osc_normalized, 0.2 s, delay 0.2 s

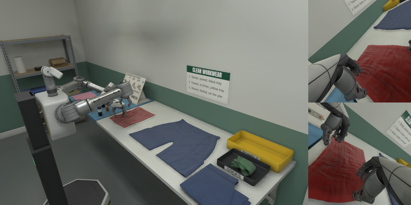R 539 21 74, 2 -1 -100, 92 -38 2, 45, tips 14 20 134, 25 81 135, 6 81 136, -11 82 131. L 679 147 86, 2 -1 -100, -89 45 -2, 45, tips 14 -20 134, 25 -81 135, 7 -81 135, -11 -82 131. Base. Camera -181 -1475 851, 55 74 -38, 79 -62 -6

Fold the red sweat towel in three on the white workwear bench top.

[-0.022, -0.096, -0.010, -0.002, -0.001, 0.139, 0.14, 0.000, 0.000, 0.000, 0.000, 0.000, 0.000, 0.000, 0.000, 0.000, 0.000, 0.000, 0.000, -0.177, 0.006, -0.017, -0.015, -0.008, 0.132, 0.14, 0.000, 0.000, 0.000, 0.000, 0.000, 0.000, 0.000, 0.000, 0.000, 0.000, 0.000, 0.000, 0.000, 0.000, 0.000]
